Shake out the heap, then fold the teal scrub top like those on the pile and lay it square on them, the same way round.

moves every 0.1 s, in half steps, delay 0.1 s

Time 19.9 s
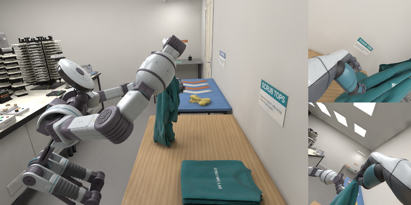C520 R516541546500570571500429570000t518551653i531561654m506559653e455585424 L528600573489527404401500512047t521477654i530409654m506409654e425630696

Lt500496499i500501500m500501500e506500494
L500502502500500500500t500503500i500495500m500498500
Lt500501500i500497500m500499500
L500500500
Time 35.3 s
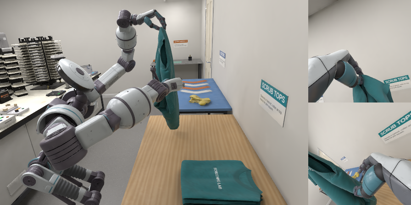C520 R516576527483526595599500517050t521523653i530593654m506594654e420588392 L512501576569568476428568488000t520455655i529435655m503437655e438565666

hold
hold
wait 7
R503504512500498500500t500498500i500501500m500501500
R506508526500494500500t500495500i500505500m500505500
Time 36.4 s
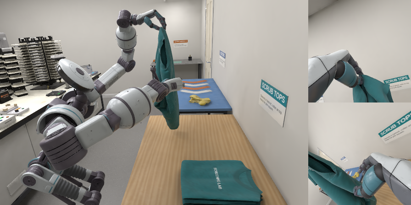C520 R516576528483526595599500517050t521523653i530593654m506594654e420588392 L512501576569568476428568488000t520455655i529435655m503437655e438565666

R511514547500490500500t500492500i500508500m500508500
R514516557500490500500
R512516561500490500500
R507514553
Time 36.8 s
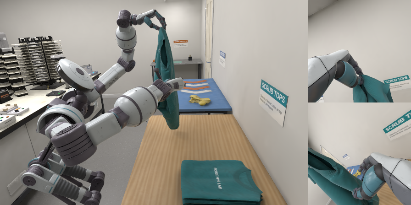C520 R518579537477526594597500524065t521516653i530600654m506601654e427588396 L512501576569568476428568488000t520455655i529435655m503437655e438565666

R499510546500496500500
R491508540
R489506539
R492508538
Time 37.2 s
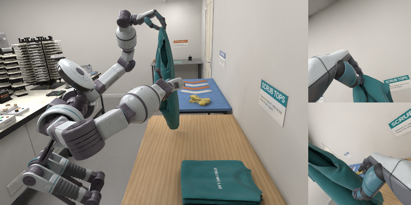C520 R517581546475526593596500526066t521515653i530601654m506602654e433586401 L512501576569568476428568488000t520455655i529435655m503437655e438565666

R494506532
R495506522
R497502512
R498500504
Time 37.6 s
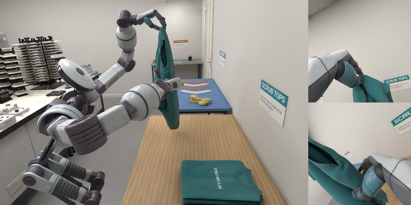C520 R516582552475526593597500526066t521515653i530601654m506602654e435583404 L512501576569568476428568488000t520455655i529435655m503437655e438565666

hold
hold
hold
hold
hold
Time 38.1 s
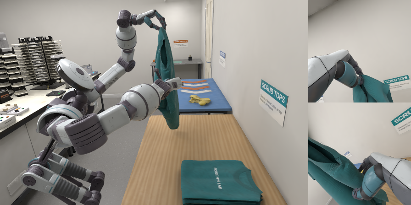C520 R516582552475526593597500526066t521515653i530601654m506602654e435583404 L512501576569568476428568488000t520455655i529435655m503437655e438565666

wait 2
Rt501505500i500497500m500498500
Rt501507500i500495500m500495500
hold
Rt500504500i500495500m500495500
Rt500503500i500495500m500496500
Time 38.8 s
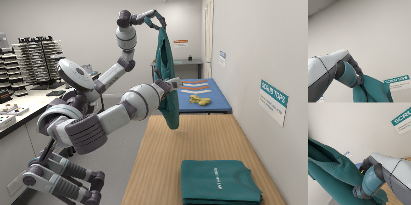C520 R516582552475526593597500526055t522521653i530597654m506597654e435583404 L512501576569568476428568488000t520455655i529435655m503437655e438565666

Rt500503500m500496500
Rt500503500i500496500m500496500
Rt500503500i500496500m500496500
Rt500504500i500496500m500496500
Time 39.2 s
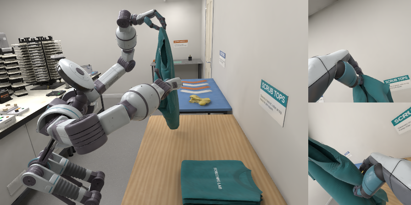C520 R516582552475526593597500526047t522524653i530591654m506592654e435583404 L512501576569568476428568488000t520455655i529435655m503437655e438565666

Ri500496500m500496500
Rt499504500i500496500m500496500
Rt499504500i500496500m500496500
Rt500504500i500496500m500496500
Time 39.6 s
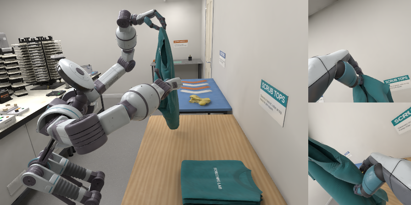C520 R516582552475526593597500526038t521528653i529586654m506587654e435583404 L512501576569568476428568488000t520455655i529435655m503437655e438565666

Rt500504500i500496500m500496500
Rt500504500i500496500m500496500
Rt500504500i500496500m500496500
Rt500504500i500496500m499496500
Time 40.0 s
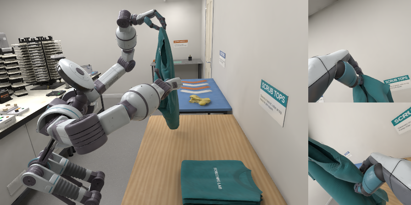C520 R516582552475526593597500526029t521533653i529582654m506583654e435583404 L512501576569568476428568488000t520455655i529435655m503437655e438565666

Rt500504500i500496500m499496500
Rt500505500i500496500m500496500
Rt500505500i500496500m500496500
Rt500505500i500496500m500496500
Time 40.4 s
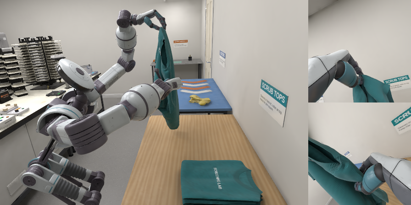C520 R516582552475526593597500526019t522538653i529577654m506578654e435583404 L512501576569568476428568488000t520455655i529435655m503437655e438565666

Rt500505500i500495500m500496500
Rt500505500i500495500m500496500
Rt500505500i500495500m500496500
Rt500505500i500495500m500496500
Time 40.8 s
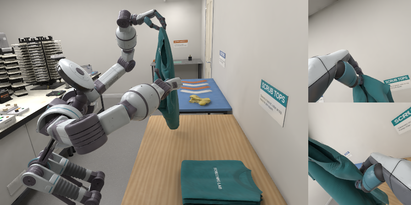C520 R516582552475526593597500526008t522543653i529571655m506573654e435583404 L512501576569568476428568488000t520455655i529435655m503437655e438565666

Rt500505500i500495500m500496500
Rt499505500i500495500m500495500
Rt500505500i500494500m500495500
Rt500507499i500493499m500495500
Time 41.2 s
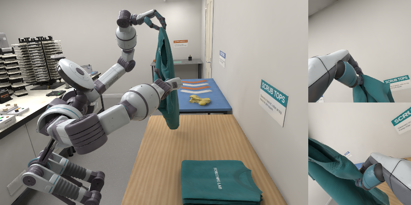C520 R516582552475526593597500526001t522547654i529568656m506568655e435583404 L512501576569568476428568488000t520455655i529435655m503437655e438565666

Rt500503499i500493498m500494500
Ri500495498m500494499
Rt501515496i500489497m501496498
Rt502529490i499481493m501493495
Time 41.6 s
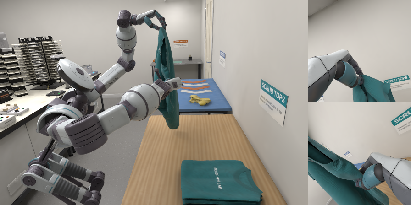C520 R516582552475526593597500526000t522545655i530566656m505564656e435583404 L512501576569568476428568488000t520455655i529435655m503437655e438565666

Rt504541482i498473488m501489493
Rt504542481i498471487
hold
Rt504542481
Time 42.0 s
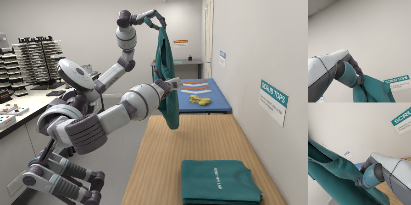C520 R516582552475526593597500526000t522546655i530565656m505564654e435583404 L512501576569568476428568488000t520455655i529435655m503437655e438565666

Rm502489494
hold
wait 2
R498490494496504498500 L501500508
R497478488490510495500e474456500 L503502514
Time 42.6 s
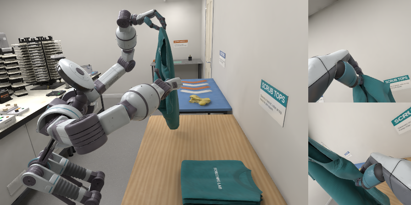C520 R516582552475526593597500526000t522546655i529565656m506563654e435583404 L512501576569568476428568488000t520455655i529435655m503437655e438565666

R493462482485516491500e456432499 L504502524
R491454477481520489500e444416502 L504502530502500498500
R490448473477522486500e435410506 L506504534
R492448471477522488500e433412510 L506506534502502500500
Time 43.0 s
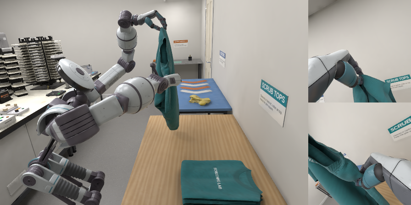C520 R516576549485535592599497517000t522546655i529565656m506563654e428571404 L514502580569568476428569488000t520455655i529435655m503437655e437567669

R494450472477522488500e433414516 L508506535502502500500
R494450472475522488500e432412522 L510504535504502500500
R492450473475524486500e430414526 L510506535
R492448473475524486500e432420530 L508506535502500500500
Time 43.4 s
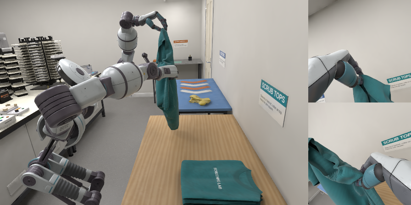C520 R515567542503550587599490503000t522546655i529565656m506563654e415555407 L515503587569569477428569491000t520455655i529435655m503437655e435570673

R492450473475524488500e436428532 L508506535502500500500
R494448476475522488500e440434534 L510504535
R493448482475522486500e445436539 L510506535504500498500
R495446488475520486500 L510508535
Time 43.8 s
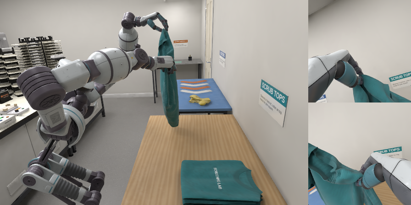C520 R515557536521562576597480489000t522546655i529565656m506563654e402540412 L517504594569569477428569492000t520455655i529435655m503437655e434572676

R496442500473520486500e469448544 L508508535
R497440508473518484500e485460541 L510508537502500500500
R497438514473516484500e495468540 L510508537504502500500
R497440514473516484500e504472538 L510508535
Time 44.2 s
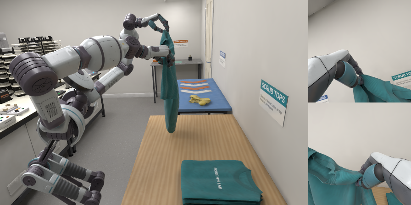C520 R514546535537571560593468481000t522546655i529565656m506563654e395530420 L518506602569569479428570493000t520455655i529435655m503437655e432575680

R497440512473516484500e508472539 L510508533502500500500
R497440512473516484500e510474539 L510508535502498500500
R499438512473516484500e512476539 L508508535504500500500
R499440514473516484500e513478541 L508508535
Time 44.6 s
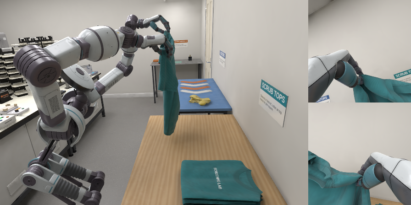C520 R514534536551576541586454478000t522547655i529565656m506563654e396525427 L521507609569570480428569495000t520455655i529435655m503437655e430578683

R499440514473516484500e513478541 L510508535502500498500
R499442514473516484500e515482541 L510510535
R499442514473514482500e540496531 L510508535504500500500
R499444512475514482500e571516521 L510508533504500500500
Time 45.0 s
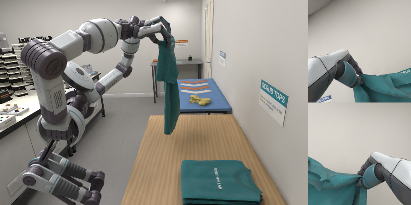C520 R515522538562575521578441479000t521547655i529565656m506563654e399521436 L522509616569570481429570496000t520455655i529435655m503437655e428581686

R501454510479512487500e585528514 L508506527
R504466504485510491500e577530511 L509508521502500500500
R504482502490506493500e550520507 L505504512
R500492500e520510503
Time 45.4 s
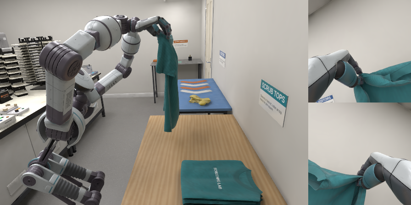C520 R515512539570571504571431482000t521547655i529565656m506563654e413525439 L524511622569570482429570498000t520455655i529435655m503437655e426583688

Re504502500
hold
hold
hold
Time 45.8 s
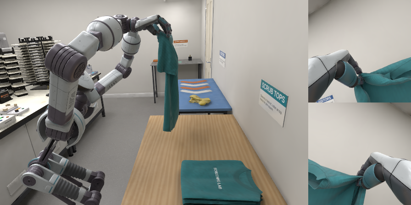C520 R515510539572570502569430483000t521547655i529565656m506563654e416526439 L524511622569570482429570498000t520455655i529435655m503437655e426583688

hold
hold
L498498500
hold
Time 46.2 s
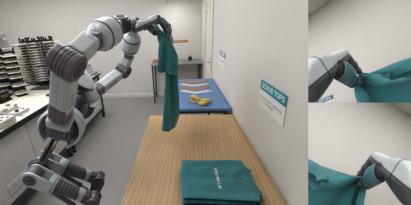C520 R515511539571570502569430483000t521547655i529565656m506563654e416526439 L524511622569570482428570498000t520455655i529435655m503437655e426583688

hold
hold
hold
hold
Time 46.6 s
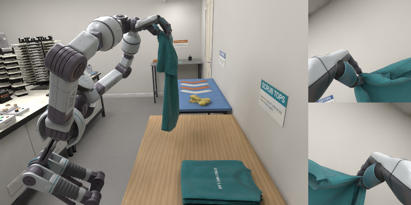C520 R515511539571570502569430483000t521547655i529565656m506563654e416526439 L524511622569570482428570498000t520455655i529435655m503437655e426583688

hold
hold
hold
hold
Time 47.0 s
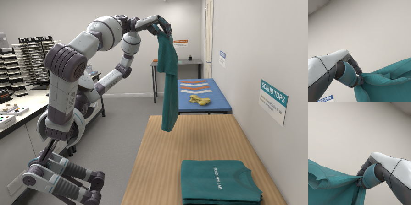C520 R515511539571570502569430483000t521547655i529565656m506563654e416526439 L524511622569570482428570498000t520455655i529435655m503437655e426583688

hold
hold
hold
hold
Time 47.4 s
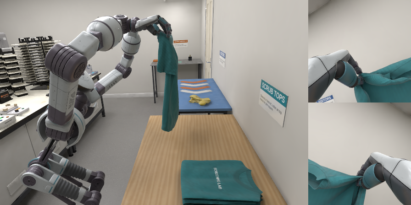C520 R515511539571570502569430483000t521547655i529565656m506563654e416526439 L524511622569570482428570498000t520455655i529435655m503437655e426583688

hold
hold
hold
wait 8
R506480500e532516504 L506480498
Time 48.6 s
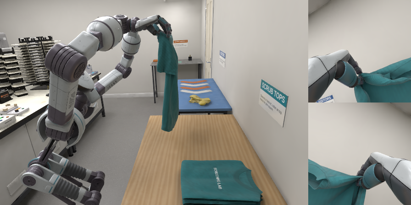C520 R515511539571570502569430483000t521547655i529565656m506563654e416526439 L524511622569570482428570498000t520455655i529435655m503437655e426583688

R512460501e578542509 L514460499
R516464495e600560510 L520448495
R514484493e572548507 L524450496
Re532522502 L520450495
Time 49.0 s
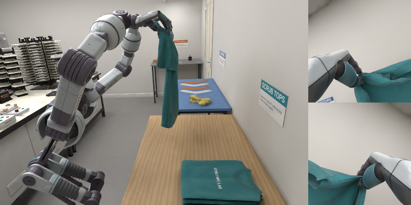C520 R516505539571570502569430483000t521547655i529565656m506563654e428533441 L526504622569570482428570498000t520455655i529435655m503437655e428578685

L508460499
L498478502
hold
hold
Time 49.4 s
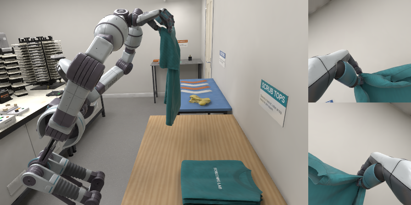C520 R517504538571570502569430483000t521547655i529565656m506563654e432536441 L529497621569570482428570498000t520455655i529435655m503437655e431573680

L504502500
hold
hold
R496496498 L496496500
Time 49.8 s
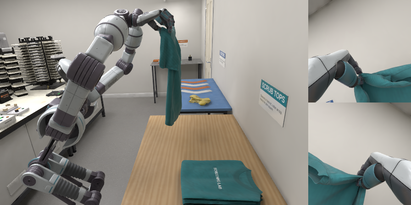C520 R518505539571570502569430483000t521547655i529565656m506563654e432536441 L529497622569570482428570498000t520455655i529435655m503437655e431573680

L496496500
hold
R500500500
hold
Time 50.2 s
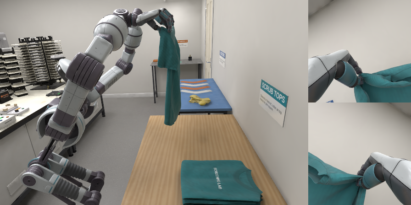C520 R517504538571570502569430483000t521547655i529565656m506563654e432536441 L529497622569570482429570498000t520455655i529435655m503437655e430573680

hold
hold
hold
hold
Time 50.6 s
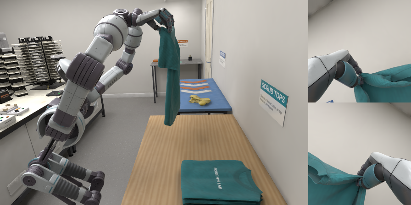C520 R517504538571570502569430483000t521547655i529565656m506563654e431536441 L529497622569570482428570498000t520455655i529435655m503437655e430573680

hold
hold
R500500500 L500500500
R500502500
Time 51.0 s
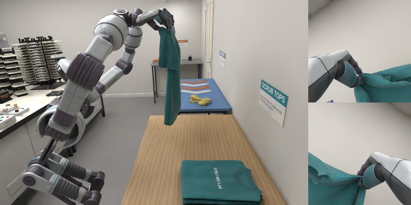C520 R517504538571570502569430483000t521547655i529565656m506563654e431536441 L529497622569570482428570498000t520455655i529435655m503437655e430573680

Re500494498 L502502500e496496506
Re498490496 Le493494508
Re498484494 Le493492510
Re501484492 Le493494512
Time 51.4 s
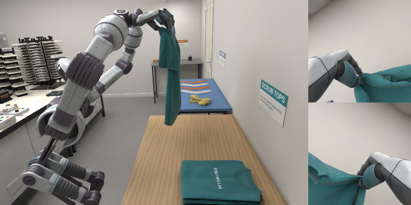C520 R517504538571570502569430483000t521547655i529565656m506563654e431535440 L529497622569570482429570498000t520455655i529435655m503437655e430572680

Re499482492 Le491492513
Re499480492 Le491490513
Re499478490 Le491490513
R500502500e499474490 Le489486515
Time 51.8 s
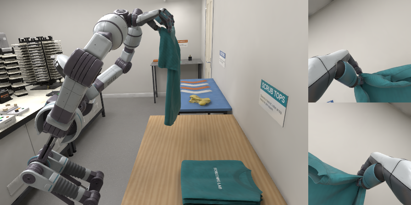C520 R517505538572570502569430483000t521547655i529565656m506563654e431531439 L529497622569570483429570498000t520455655i529435655m503437655e428571683

Re501474490 Le487486517
Re499472490 Le487486517
Re499470490 L500502500e487486515
Re499470490 Le487484515
